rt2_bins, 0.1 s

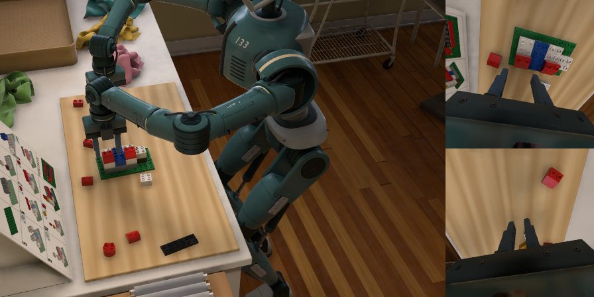R 489 -108 901, -1 -1 -100, 99 17 -1, 19. L 522 118 905, 0 0 -100, -100 -5 0, 47. Base. Camera 584 1429 2035, -22 -72 -66, -96 27 3

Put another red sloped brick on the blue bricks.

0 138 138 124 128 128 156 226 127 148 126 128 128 131 147 128 128 128
